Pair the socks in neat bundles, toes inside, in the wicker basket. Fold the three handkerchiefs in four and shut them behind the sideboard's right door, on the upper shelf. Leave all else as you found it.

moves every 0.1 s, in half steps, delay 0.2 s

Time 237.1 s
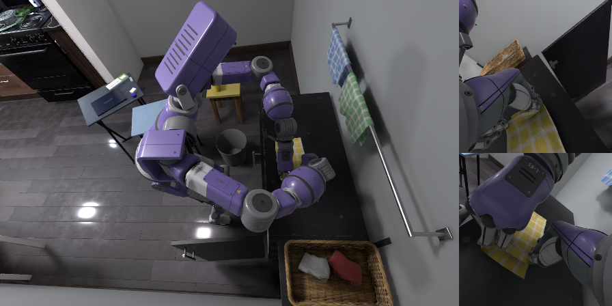C558 R552729356499600497504503600000t516541624i523548625m504545625r487547622e499655293 L527729356500600497504503600000t512457625i522454624m504449626r487453622e512663450

R499518491503500499500 L497518490
R500510496 L500510494502500501500
hold
hold
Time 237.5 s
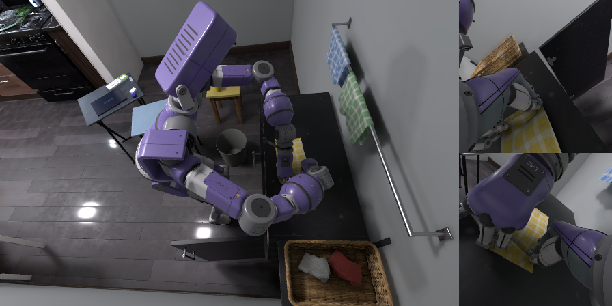C558 R552733354500600500504500600000t516541624i523548625m504545625r487547622e498658292 L527733353500600500504500600000t512457625i522454624m504449626r487453622e513664446

hold
R501498498t501518492i497490496m500498498r500502500
Rt500505497i498501499m500508500r499511501
R500498496t499489500i498515501m500516501r500516501
Rt500484500i499516500m500518501r500516500
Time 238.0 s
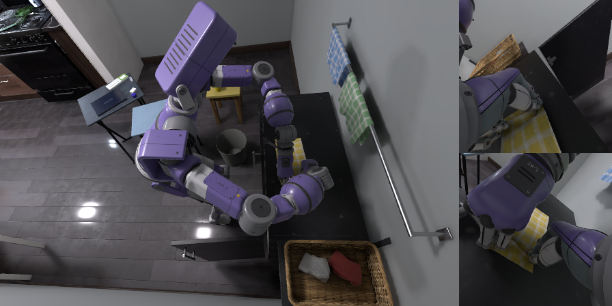C558 R552733354500600500504500600000t515540624i523549625m504547624r487550622e498658292 L527733353500600500504500600000t512457625i522454624m504449626r487453622e513664446

Rt501484501i499519499m500515500r501509499
R499500497t500491500i499511499m500510500r500508499
R500500496t500498500m500505500
R500500496
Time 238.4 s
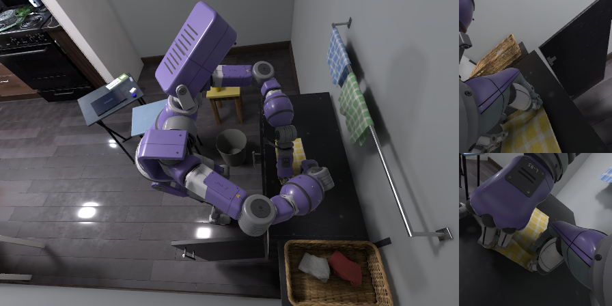C558 R552733353500600500504500600029t515524624i521569625m504568625r487566622e497658291 L527733353500600500504500600000t512457625i522454624m504449626r487453622e513664446

R501498496
hold
R499498497
R500500496
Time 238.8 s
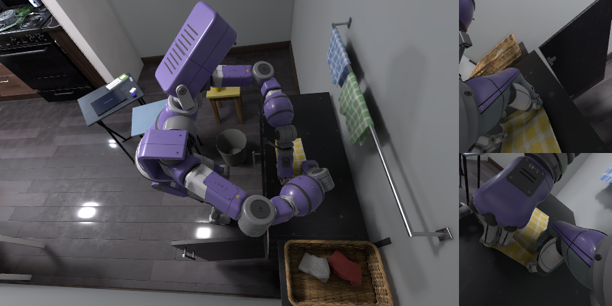C558 R552732352500600500504500600030t515524624i521570625m504569625r487570621e497658291 L527733353500600500504500600000t512457625i522454624m504449626r487453622e513664446

R500500496
R499498497
R500490500
R500484500
